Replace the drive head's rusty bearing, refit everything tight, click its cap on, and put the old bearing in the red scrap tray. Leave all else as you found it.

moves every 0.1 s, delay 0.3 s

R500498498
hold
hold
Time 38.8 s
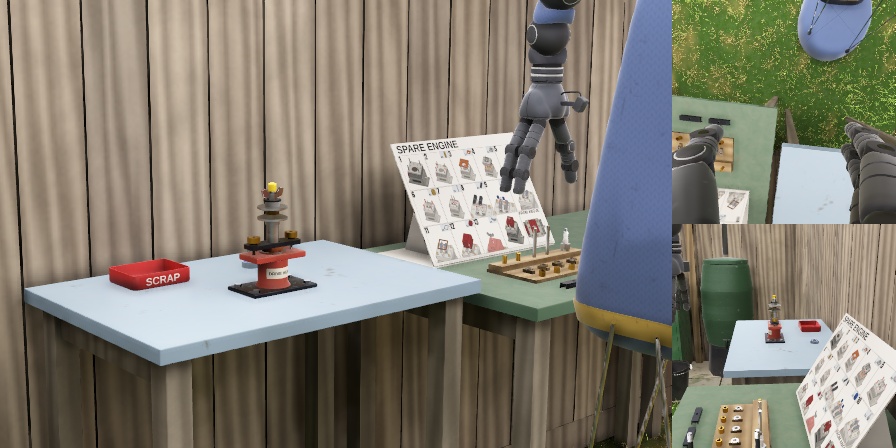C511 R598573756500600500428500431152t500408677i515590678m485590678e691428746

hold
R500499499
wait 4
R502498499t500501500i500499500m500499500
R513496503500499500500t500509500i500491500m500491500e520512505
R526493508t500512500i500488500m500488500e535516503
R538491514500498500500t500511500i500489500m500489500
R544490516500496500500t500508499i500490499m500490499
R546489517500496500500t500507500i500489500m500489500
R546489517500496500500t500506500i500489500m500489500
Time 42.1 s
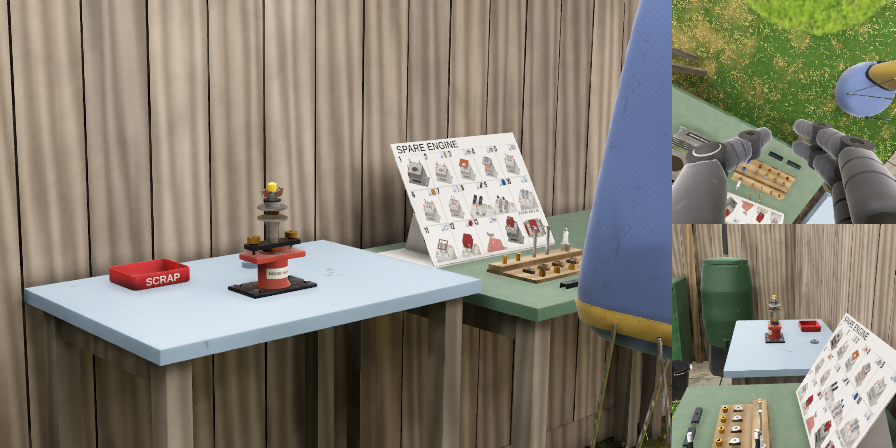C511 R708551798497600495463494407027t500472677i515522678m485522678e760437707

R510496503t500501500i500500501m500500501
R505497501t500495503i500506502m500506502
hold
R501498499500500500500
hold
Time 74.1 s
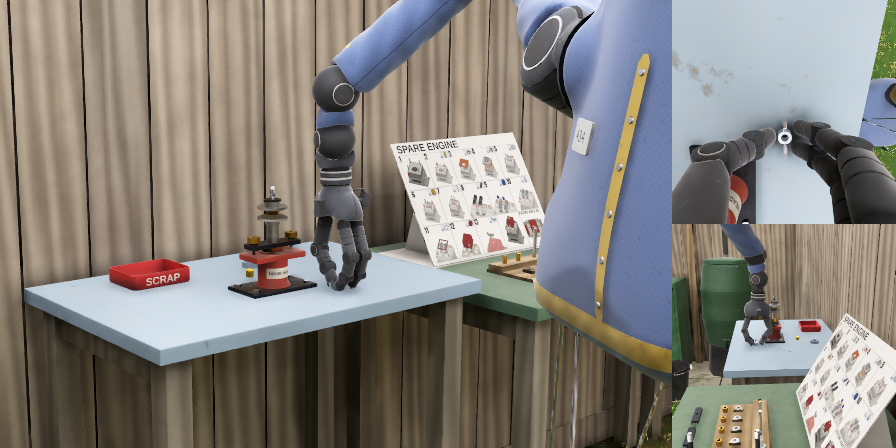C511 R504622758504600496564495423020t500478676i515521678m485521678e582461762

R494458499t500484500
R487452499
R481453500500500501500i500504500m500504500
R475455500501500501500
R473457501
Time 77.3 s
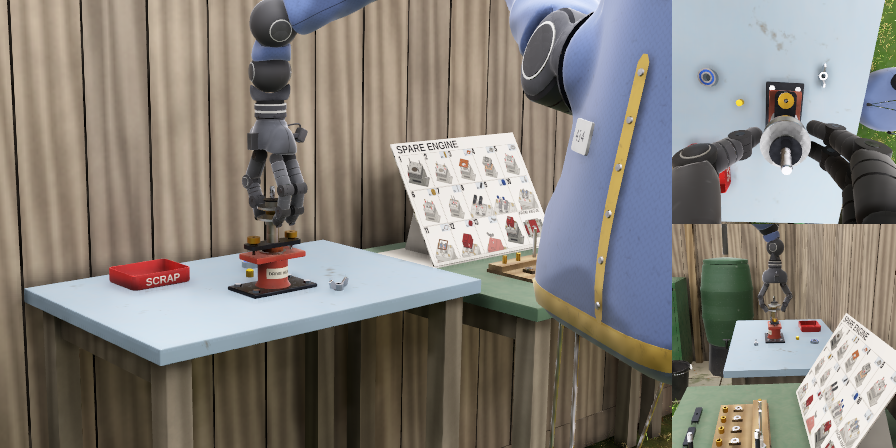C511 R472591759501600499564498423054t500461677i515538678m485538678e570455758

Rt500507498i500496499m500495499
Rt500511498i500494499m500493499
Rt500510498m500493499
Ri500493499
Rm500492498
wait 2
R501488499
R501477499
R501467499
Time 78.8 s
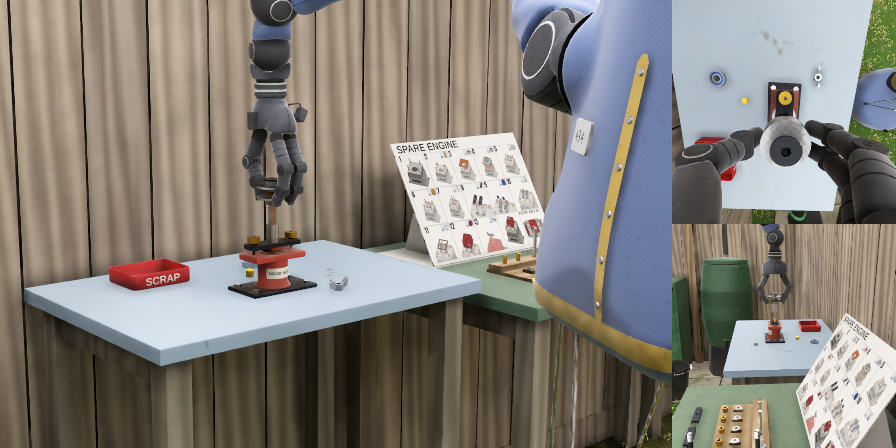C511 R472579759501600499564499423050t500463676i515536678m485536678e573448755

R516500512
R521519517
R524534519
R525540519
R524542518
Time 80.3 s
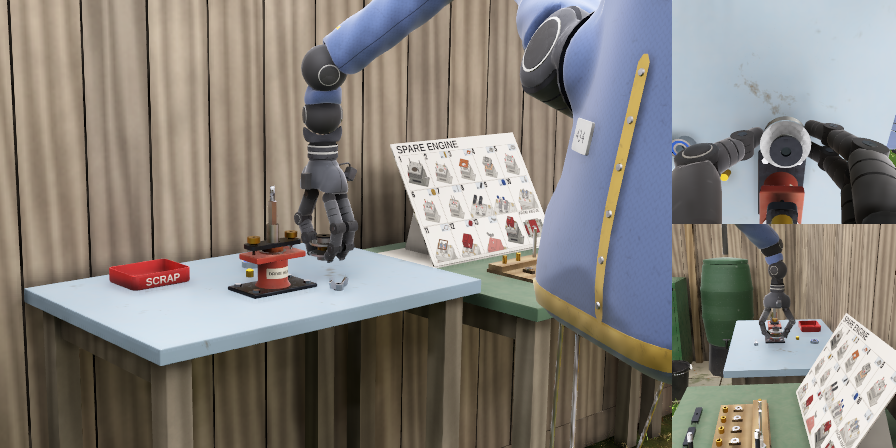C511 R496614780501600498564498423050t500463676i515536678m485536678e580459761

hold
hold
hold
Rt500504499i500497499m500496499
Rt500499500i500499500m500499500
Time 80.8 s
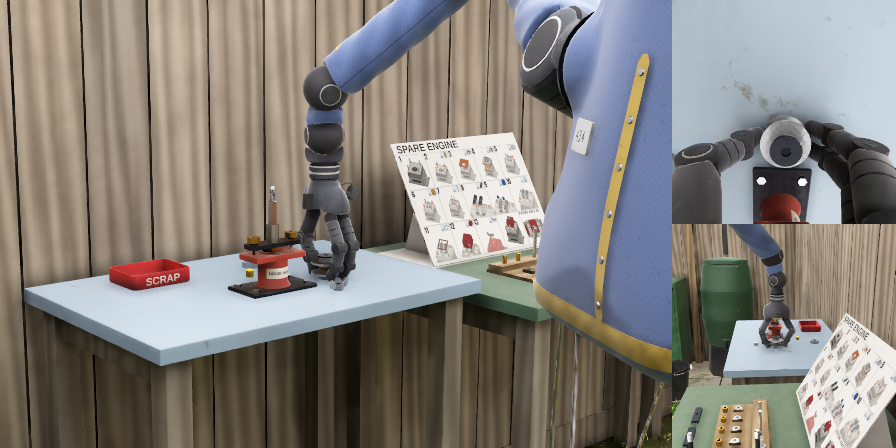C511 R497622780501600499564498423050t500463676i515536678m485536678e579464763

Rt500499500i500502500m500502500
Rt500498500i500503500m500503500
Rt500497500i500504500m500504500
Rt500494500i500506500m500506500
hold
hold
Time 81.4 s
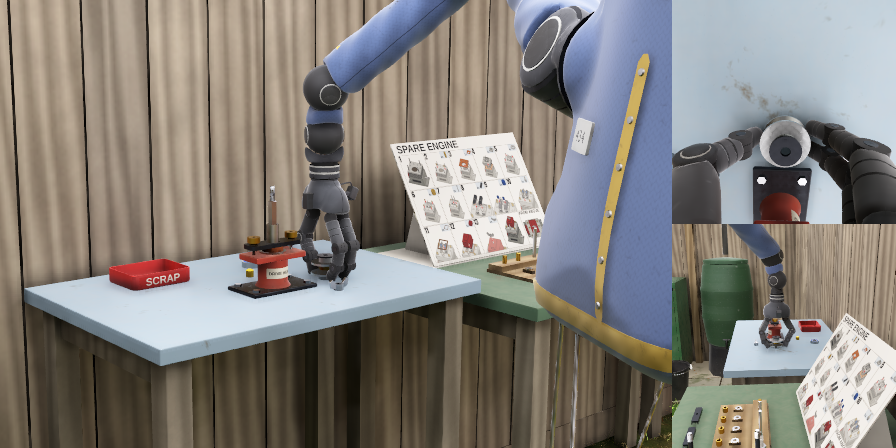C511 R497622780501600499564498423056t500460676i515538678m485539678e579464763

hold
hold
R501492499
R501482499
R500469499
R499457497
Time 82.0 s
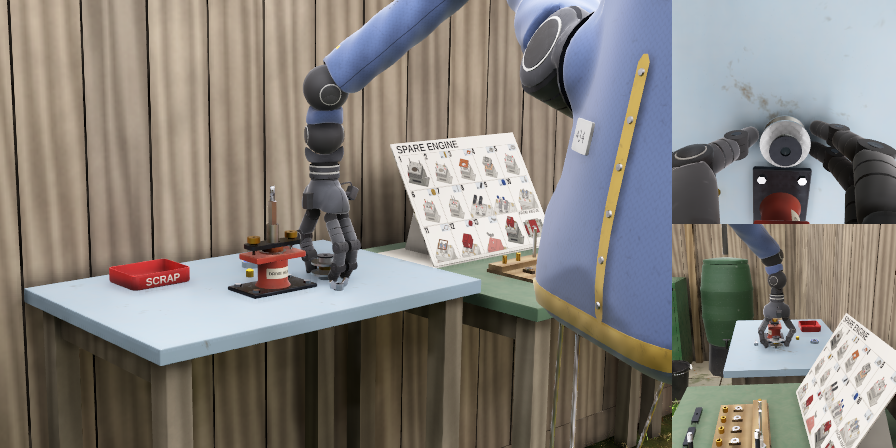C511 R497622780501600499564498423065t500455676i515543678m485543678e579464763

R494455490
R486460480499499500500
R477469472499499499500
R470476469499500499500
R466480470t500508500i500492500m500492500
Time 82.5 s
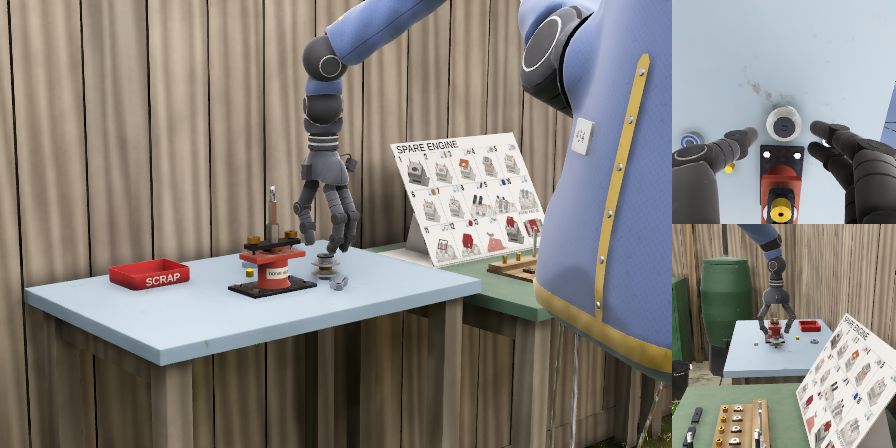C511 R495605778501600499564499423065t500455676i515543678m485543678e583455759

R464480473499500499500t500512500i500488500m500488500
R468482478t500512500i500488500m500488500
R475487485t500512500i500488500m500488500
R486498492t500502500i500498500m500498500
R495512496t500505499i500496499m500496499
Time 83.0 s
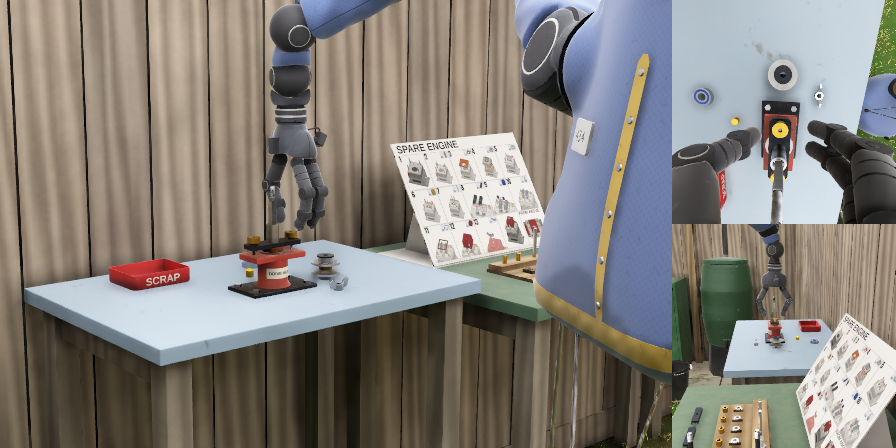C511 R479592764502600498565497424054t500461677i515538678m485538678e576455759

R500518499t500501500i500499500m500499500
R501515499t500504499i500497499m500496499
R501508499t500502500i500498500m500498500
R502503499i500499500
Rt500504499i500497499m500497499
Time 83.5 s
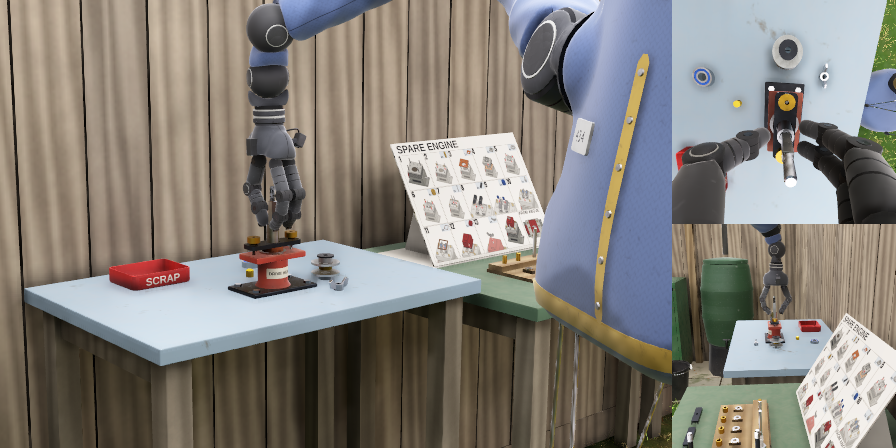C511 R472594759503600498565496424035t500471676i515528678m485528678e569460760

R501499500t500499500i500501500m500500501
Rt500503500i500498500m500498500
Rt500499501i500499501m500499501
Rt500501500i500499500m500499499
Rt500499500i500499500m500499500
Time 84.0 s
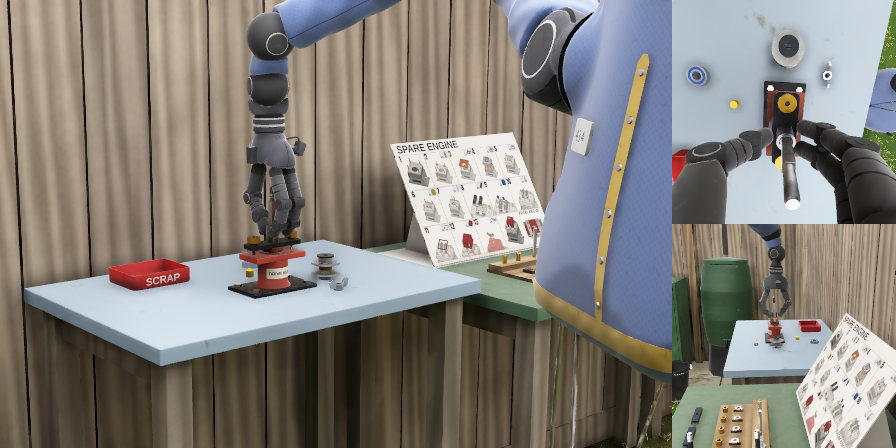C511 R472597759502600498565497424028t500475676i515526677m485525677e568461761

Rt500499500
Rt500504501i500496501m500496501
Rt500504501
Rt500504500i500496500m500495500
Rt500505500i500494500m500494500
Rt500506500i500494500m500494500
Rm500495500
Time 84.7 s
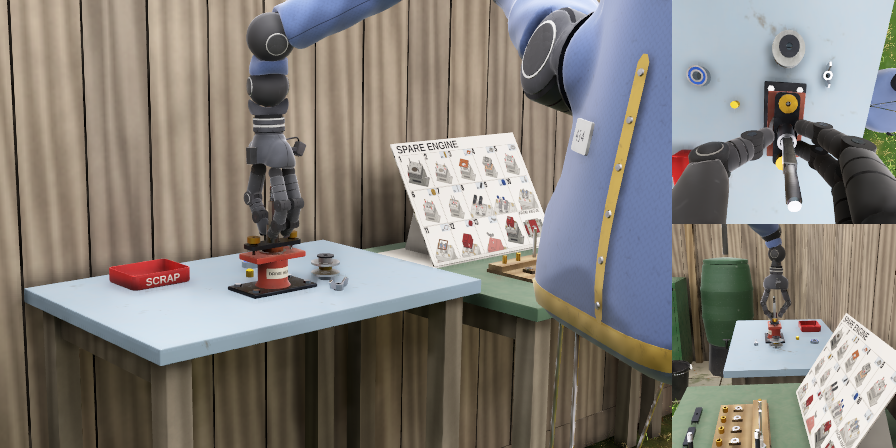C511 R472597759502600498565497424023t500477677i515522678m485522678e568461761

Rt500500499i500494500m500499500
Rt500503499i500498499m500497499
Rt500506498i500496498m500495498
Rt500509497i500496498m500493497
Rt500507498i500497499m500494498
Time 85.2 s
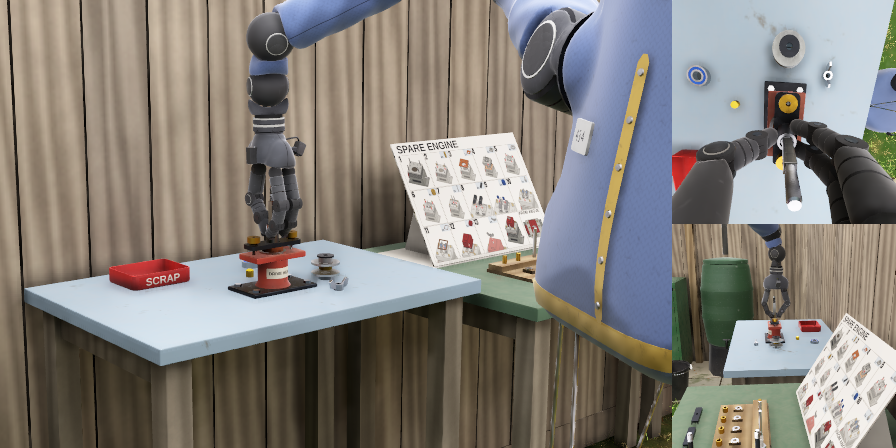C511 R472597759502600498565497424014t500481677i515517679m485518679e568461761

hold
hold
R501488499i500496498
R501477499
R502467499
R502462499e507489496
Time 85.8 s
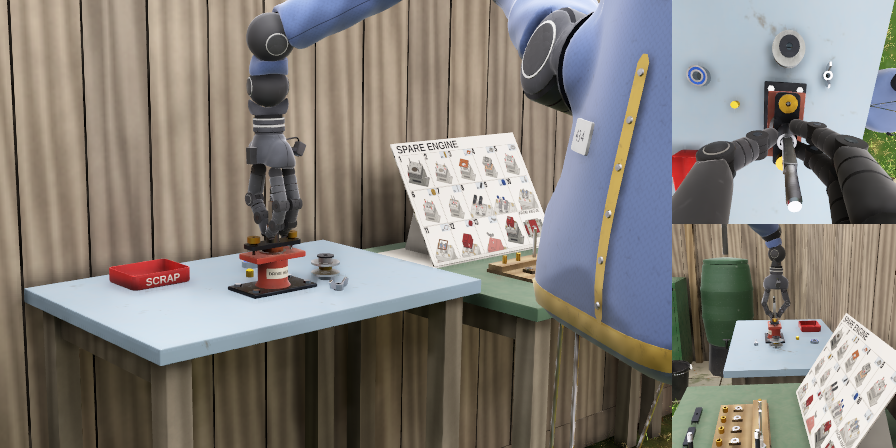C511 R472597759502600498565497424012t500482677i515516678m485517679e568461761

R501459499t500507497m500494498
R501460499t500508497i500495499m500493498
R501460499i500495498m500493497
R501461499t500508497m500492497
R501466498
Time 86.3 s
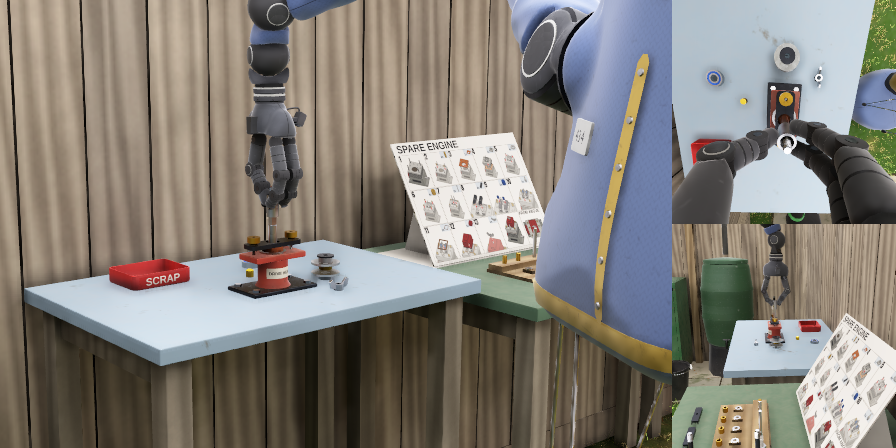C511 R472581759502600498565497424012t500482677i515516678m485517679e573454758

R500473496
R500493488
R499512480
R498530474
R498540471
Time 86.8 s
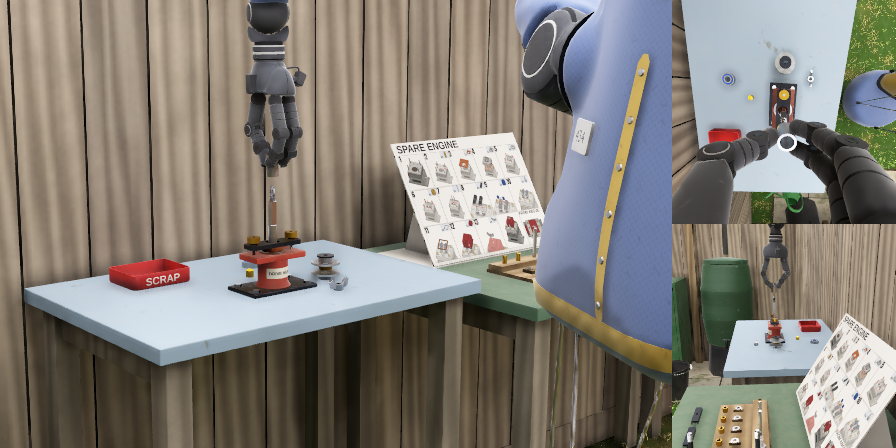C511 R472563759502600498565497424012t500482677i515516678m485517678e576445754

R499545472
R500545473
R500546474
R500546476
R500547478
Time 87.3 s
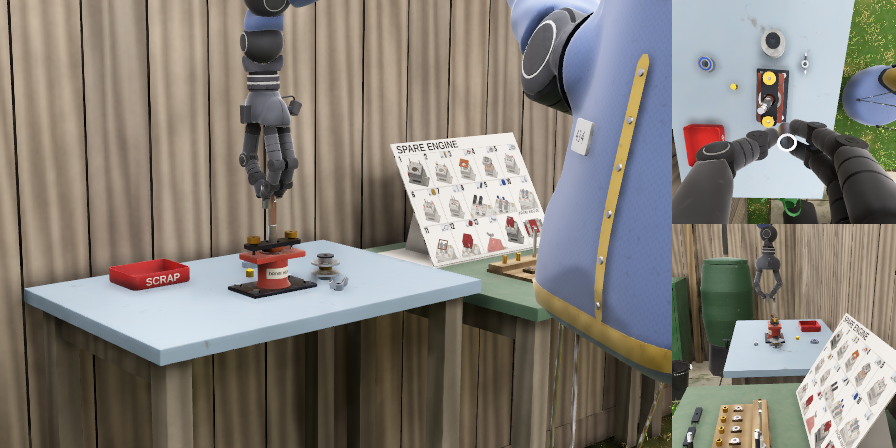C511 R470579746503600498565497424012t500482677i515516678m485517678e571454758

R501546480
R501542485
R501536489
R501523494
R501512498
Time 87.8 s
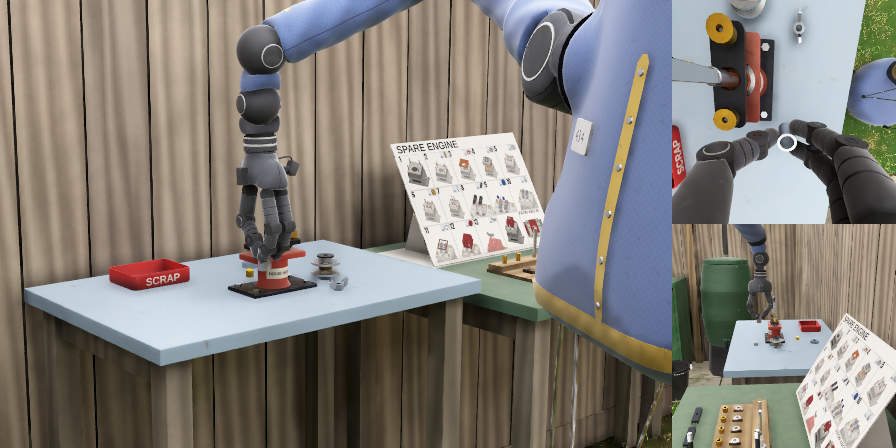C511 R469606734503600498565496424012t500482677i515516678m485517678e561471763

R501504499
hold
hold
R501498500
hold
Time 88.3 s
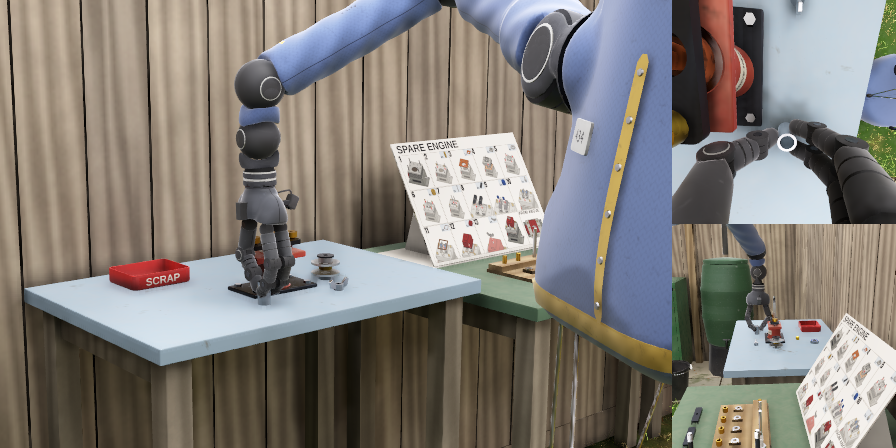C511 R469618731503600498565497424012t500482677i515516678m485517678e557479765

hold
Rt500504499i500498500m500496499
Rt500500499i500499500m500499500
Rt500498500i500502500m500502500
Rt500497500i500503500m500503500
Rt500497500i500504500m500504500
Rt500494500i500507500m500507500
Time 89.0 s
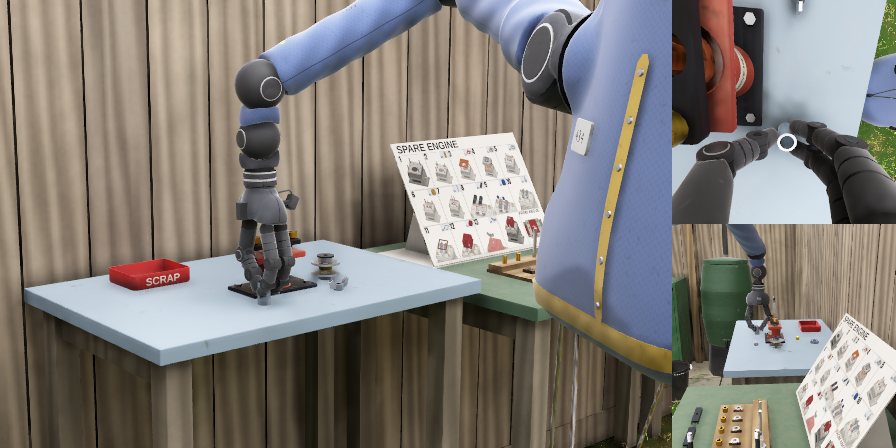C511 R469618731502600498565497424013t500481677i515516678m485517679e557479765

hold
Rm500503500
Rm500501499
hold
R501493499
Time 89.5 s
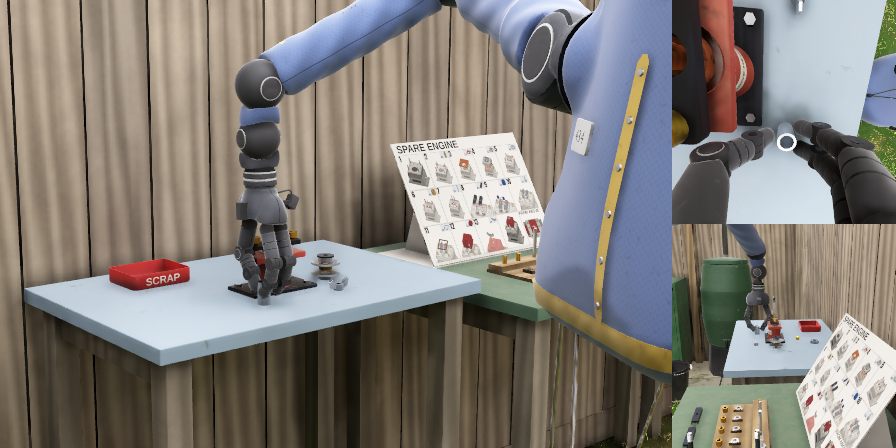C511 R469618731502600498565497424026t500475677i515523678m485524679e557479765

R501483499
R500470502500502500500
R499460507499504500500
R497455514499507500500
R495457521499511500500
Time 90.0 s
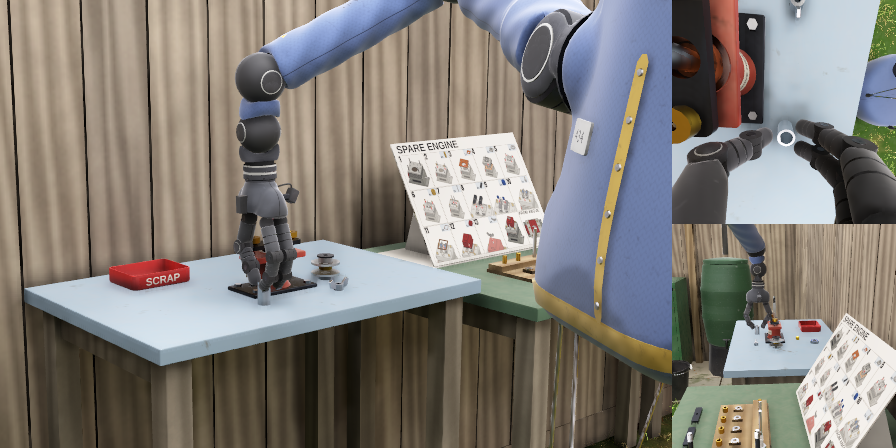C511 R469614731502600498564497424028t500474677i515524678m485525678e558477765

R493463528499513499500
R491471534499513499500
R491481533500511499500
R494493526500507500500
R497506516500504500500
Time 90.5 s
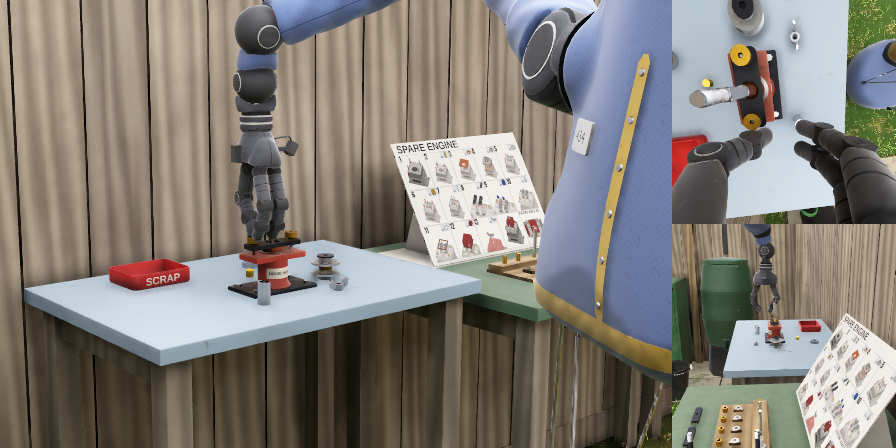C511 R466593742502600495550495413028t500474677i515524678m485525678e565466762

R499517506
R501520500
R501514499
R501507499
R502503499
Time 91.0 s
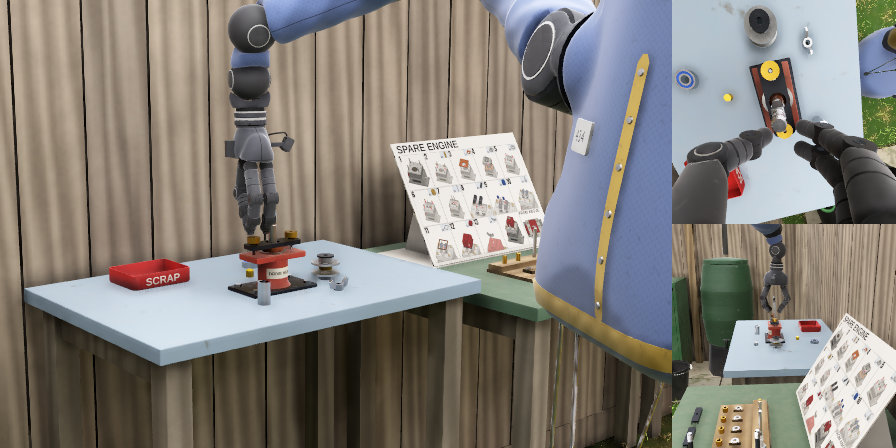C511 R463595752502600494541494409028t500474677i515524678m485525678e564467762

hold
hold
hold
R501499499
hold
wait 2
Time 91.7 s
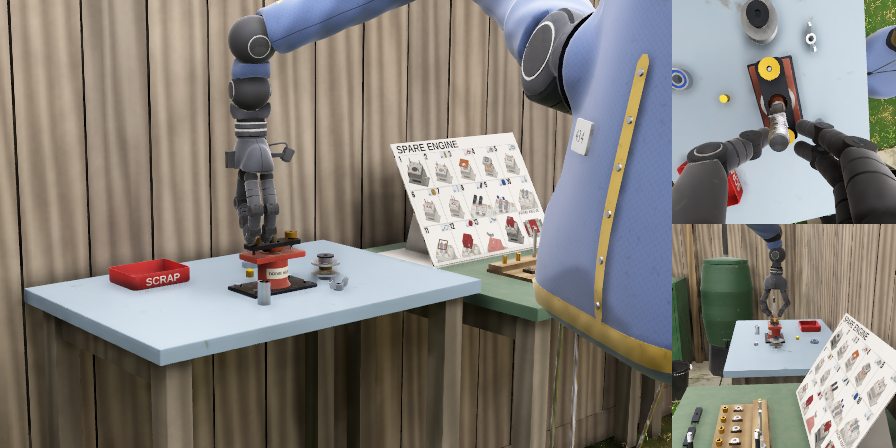C511 R463599752502600495541494409028t500474677i515524678m485525678e563469763

Rt500506499i500495500m500496500
hold
Rt500506500i500495500m500496500
Rt500504500i500495500m500496500
Rt500504500i500495500m500496500
Rt500499500i500495500m500496500
Ri500495500m500496500
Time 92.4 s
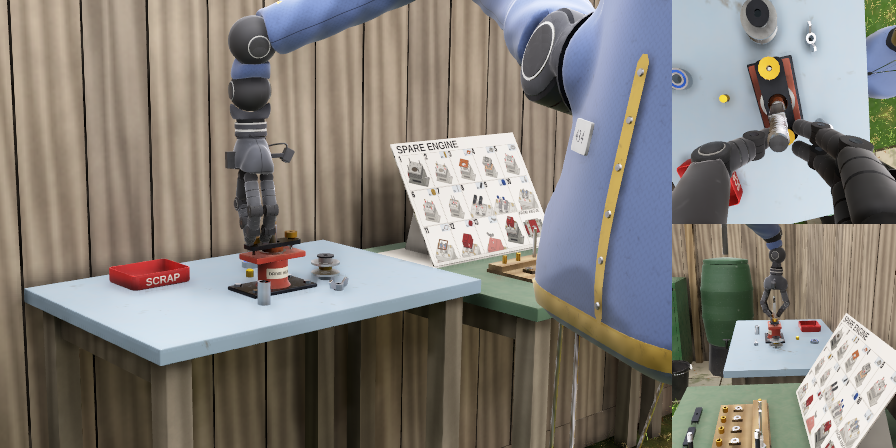C511 R463599752502600495541494409019t500479676i515520678m485521678e563469763

Rt500505498i500496498m500497499
Rt500518493i500489495m500490496
Rt500528487i500481491m500482492
Rt500530485i500478490m500479491
hold
Ri500478490
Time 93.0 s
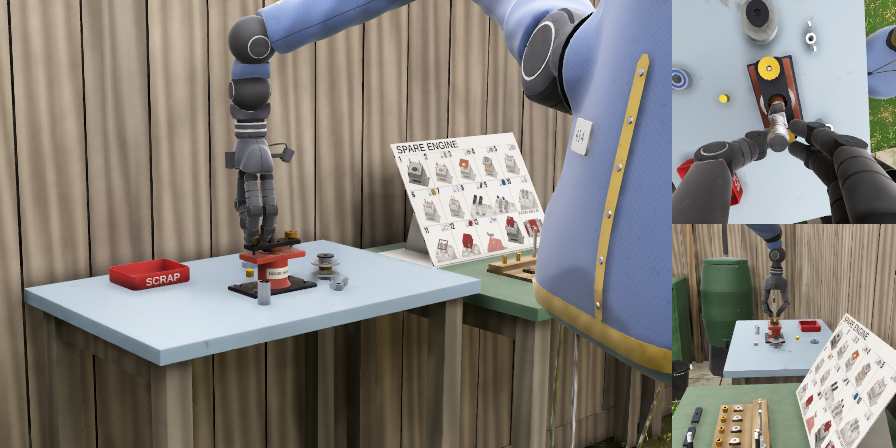C511 R463599752502600495541494409011t500482676i515515678m485516677e563469763

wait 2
R501498498501492500500
R501498498501485500500
R501498498500482500500
R501498498500481500500
R501498498500480500500
R501498498500480500500
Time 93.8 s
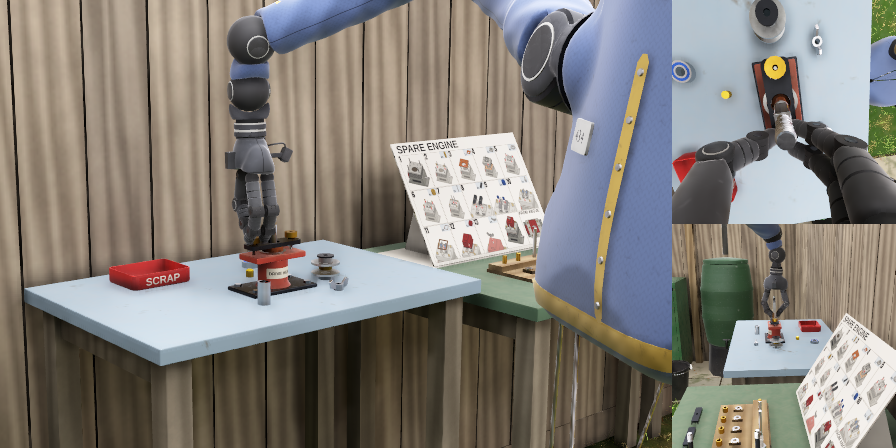C511 R463599752503600496550495414010t500483676i515515678m485515677e562469763

R502498498500480500500
R502498498500480500500
R502498498500481500500
R502498498500482501500
R502498498500489501500
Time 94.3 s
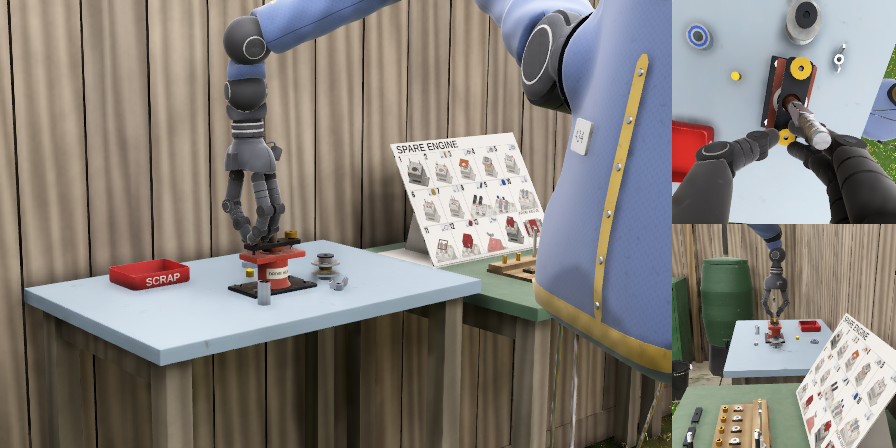C511 R463599752504600497577495436009t500483676i515514677m485515677e559466761

hold
R502498499500499500500
hold
R501498499
hold
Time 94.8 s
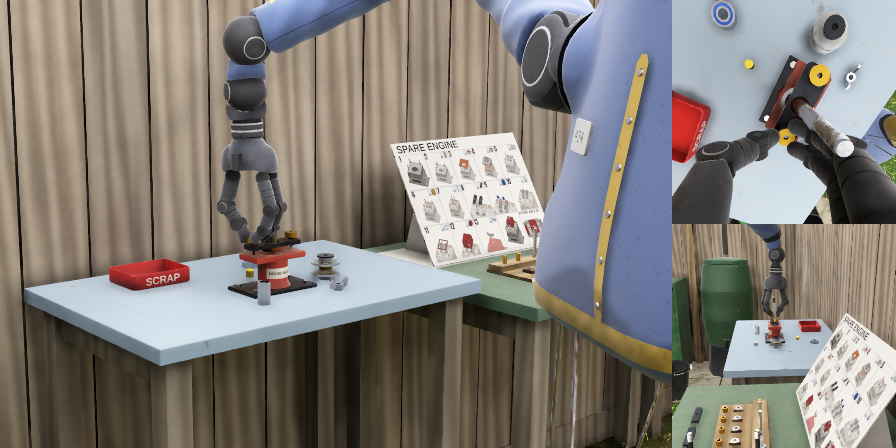C511 R463599752504600498590495456009t500483676i515514677m485515677e558464760

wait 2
Rt500524489i500481492m500483493
Rt500510496i500492497m500493497
Rt500499500i500501500m500501500
Rt500498500i500502500m500502500
Rt500497500i500503500m500503500
Rt500497500i500504500m500503500
Rt500494500i500508500m500507500
Rt500495500m500507501
Rm500504501
Ri500502500
